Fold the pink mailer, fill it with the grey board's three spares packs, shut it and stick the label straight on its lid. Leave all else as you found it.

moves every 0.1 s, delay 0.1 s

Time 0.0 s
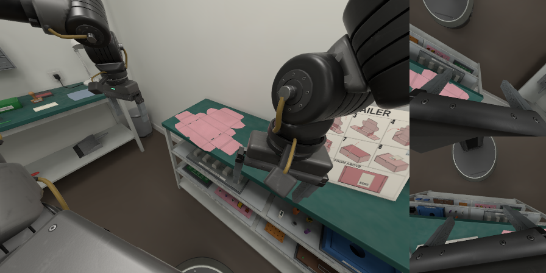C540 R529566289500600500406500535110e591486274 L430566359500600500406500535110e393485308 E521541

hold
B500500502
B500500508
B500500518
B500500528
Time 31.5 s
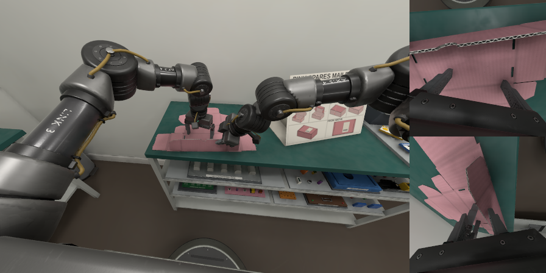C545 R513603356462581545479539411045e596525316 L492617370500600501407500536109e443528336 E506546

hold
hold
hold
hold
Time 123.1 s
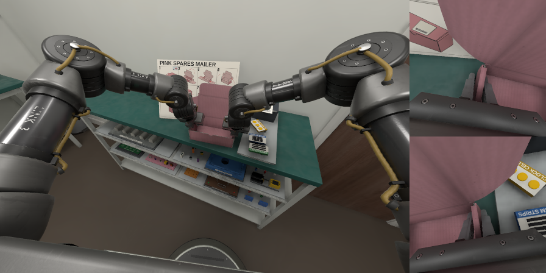C545 R534613378514581557597502475016e571522322 L486613390514582555597500475016e425526336 E506546

R502523504511502495500
hold
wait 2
R502523503509502493497
R503523503509502492500
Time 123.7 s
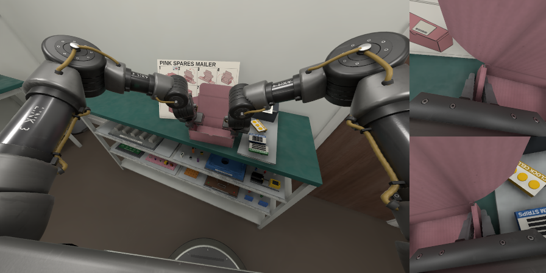C545 R534613378514581558597502475016e572522322 L486613390514582555597500475016e425526336 E506546

R503522503509502492500
R503522503509502492500
R503522503509501492500
R503521503509501491500
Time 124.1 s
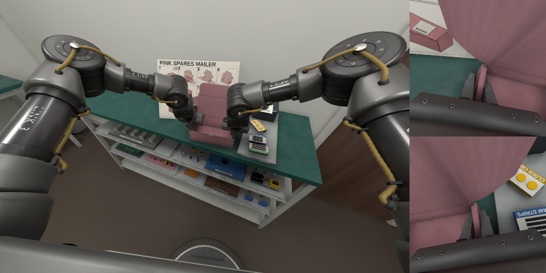C545 R535613378517581556597498475013e569522322 L486613390514582555597500475016e425526336 E506546

R503521503509502491500
R503521503509502492500
R503521503509502492500
R504521503509502491500
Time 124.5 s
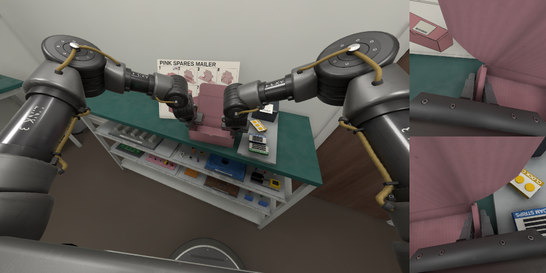C545 R535613378520581555597493475014e567522322 L486613390514582555597500475016e425526336 E506546

R503521503509502492500
hold
R503521503
hold
hold
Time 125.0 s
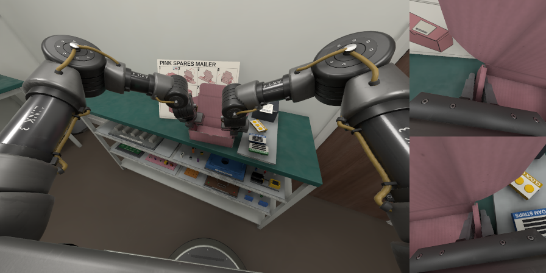C545 R535613378522581555597490476014e566522322 L486613390514582555597500475016e425526336 E506546

L502507503502501500500
R503520503 L502510504503501499500
R503518502508503494500 L502513504503501499500
R503515502507503495500 L501516505503501499500
R503512502
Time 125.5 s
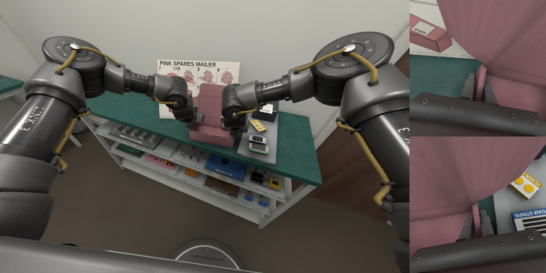C545 R535613378522581555597490476014e566523323 L487613391515581557597500474016e425526337 E506546

R503509502506503495500 L501516505
R503507501
R503505501505503496500
R502505502
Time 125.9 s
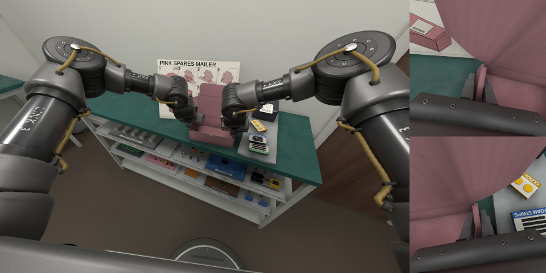C545 R535613378522581554596490476015e566522322 L487613390515582555597500474016e425526336 E506546

R502505503
hold
hold
hold
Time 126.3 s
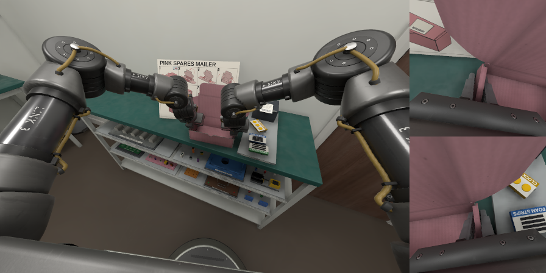C545 R535612377523580555596490475015e565522322 L487613390515582555596500474016e425526336 E506546

R503509504504501496500
R503511504
R503513504505501496500
R503514504
R503516504506502496500
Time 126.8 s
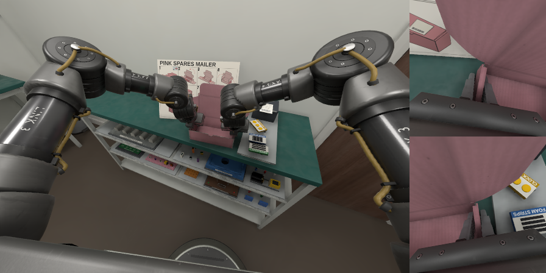C545 R535613378523580555596489475015e565522322 L487614390515582555596500474016e425526337 E506546

R503518504
R503520504507501496500
R503521504507501495500
R503522504507501495500
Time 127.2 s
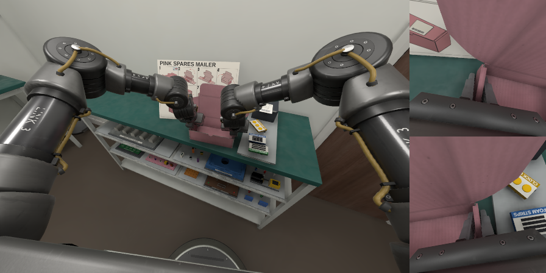C545 R536613378523580556596490475014e565523323 L487614391515582555596500474016e425527337 E506546

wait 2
R503520504507501496500
R502518503507501497500
R503516503506501498500e489507502
R503514503506501498500e490506502
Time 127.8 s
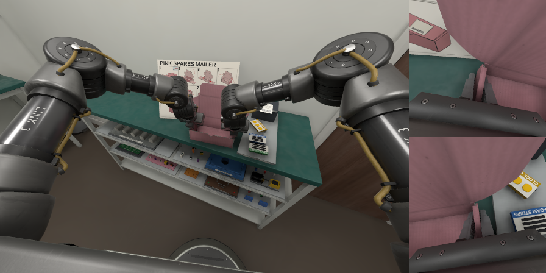C545 R535613378522580555596491475014e566522322 L487613391515582555596500474016e425526337 E506546

R503512503506501498500
R502511502506501498500
R502509502506501499497
R503508502506501499496
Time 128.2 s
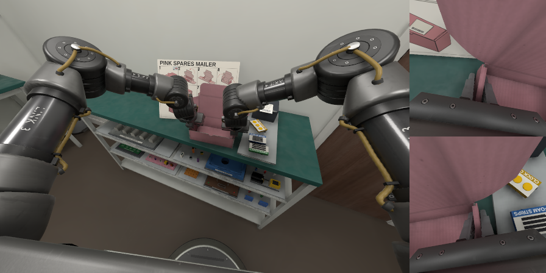C545 R535613377521581555596493474014e567522322 L487614390515582555596500474016e425526336 E506546

R503508502
R503508502
R503508502504499497500
hold
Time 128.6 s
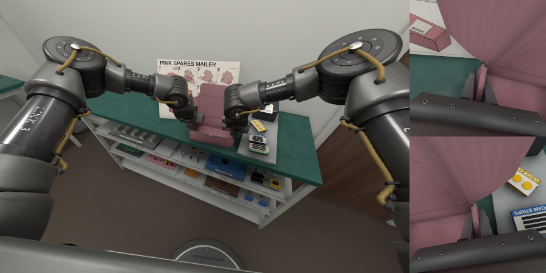C545 R536613377520580556596495473011e567521322 L487614390515582555597500474016e425526336 E506546

hold
R500502503500500500503 L500502503500500500500
hold
L502502503
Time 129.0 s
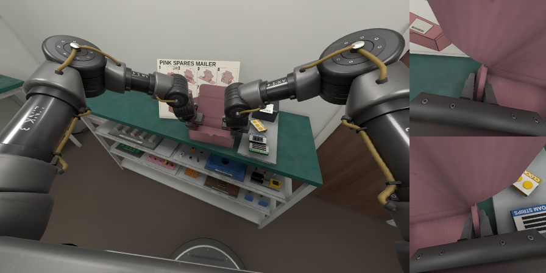C545 R535613377519582554596496472011e568521321 L486613390514584552597500474016e426526335 E506546

L501502500503500499500
R500502500
hold
R500503501501500500514 L501503501501500500512
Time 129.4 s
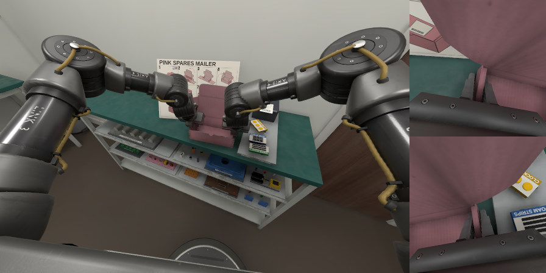C545 R536613377520581556596495473014e568521321 L487613390515583554597500474016e425526335 E506546

R500503500
hold
hold
R499500498500500500500 L500500498
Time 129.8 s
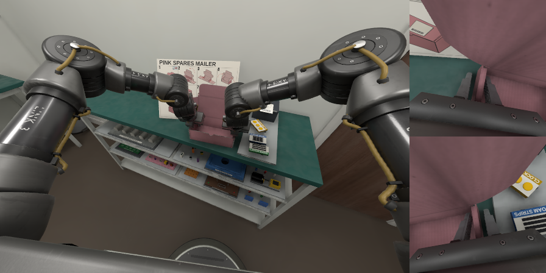C545 R536613377519581556596496473028e568521321 L487613390515583553597500474028e426526335 E506546

R495487488497499503500 L497486488499500500500
R490471477493499506500 L493469477496500501500
R489458470490499506500 L492456470492500503500
R491458471488500505500 L493457470489500503500
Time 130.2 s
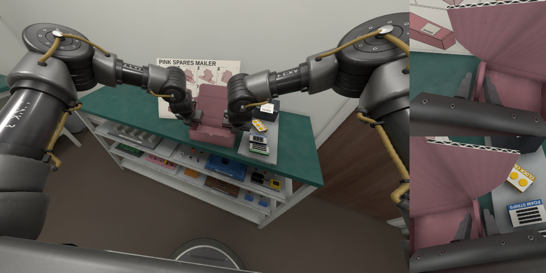C545 R533603369514586548597499474028e572513317 L484603382513586549597500474028e422517332 E506546

R495472482491500503500 L496472481491500502500
hold
hold
hold
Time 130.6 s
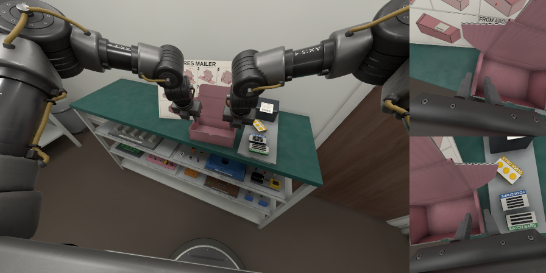C545 R531596365511590541597500474028e574508315 L483596377512590542597499474028e421512330 E506546

R508486495500500500540 L498489498501510499500e485492494
R520475490501501500540 L495479498502520497507
R535484487501502500540e533485485 L490476501503524496500
R545504487500502500540 L487481504503525496500
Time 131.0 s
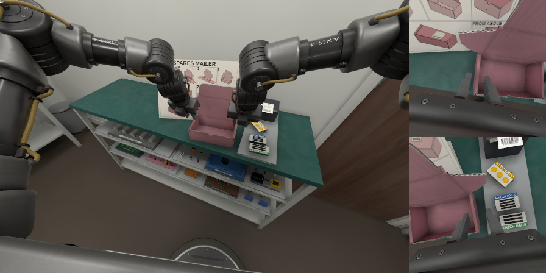C545 R539590362512590542596500473052e582503311 L481590378523588540589498454035e412509327 E506546

R552517489500501500540 L484485509503525495500
R550517491501500500540 L482487512502525495500
R532511494501500499529 L481487512502525496500
L481486510503525496500
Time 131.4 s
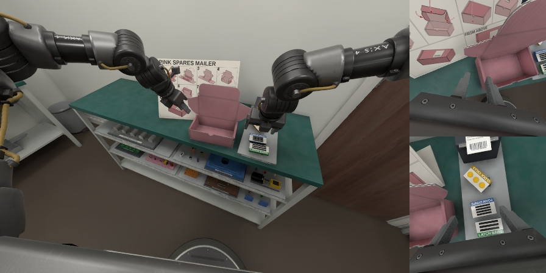C545 R556595358512590543596500472103e596506307 L475585381540586533570495429035e399511323 E506546

L484486511503525495500
L487486513502524495500
L495484514502524496500
L502482513503525496500
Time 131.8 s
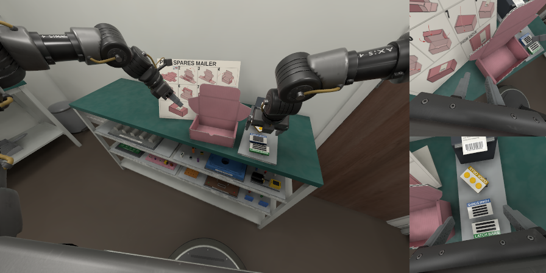C545 R557596358513589543596499472110e599507307 L470579386554582519541494409035e393514321 E506546

R501500499 L506481513503525496500
L507481514503524496500
L509480515503524496500
L511480514503525496500
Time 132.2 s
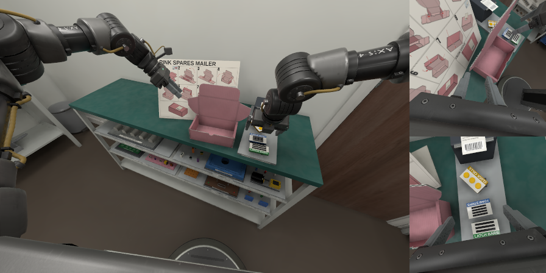C545 R557595358513589543596499472110e598507307 L471571391563578502507497400035e401513325 E506546

L511480514502525495500
L510481513502522496500
L506489508502514498500
L503496502501506499500
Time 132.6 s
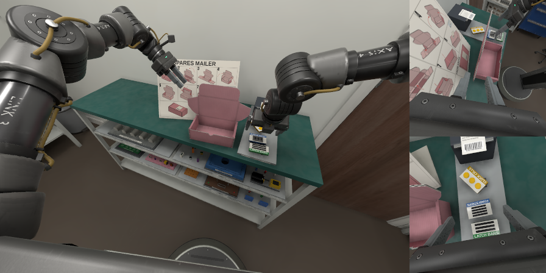C545 R557596358513589543596499472110e598507307 L475562397565575484474501403035e422515331 E506546

hold
hold
hold
hold
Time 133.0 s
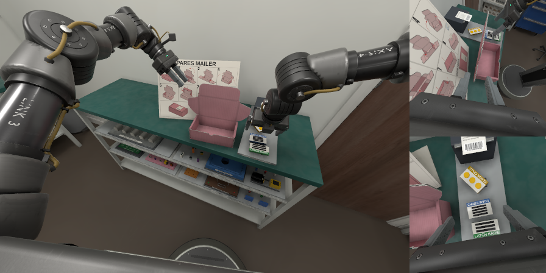C545 R557595358513589543596499472110e598507307 L476562397565574482472502404035e426516332 E506546

R501500500
R501500500 L500500500
R501500500
hold
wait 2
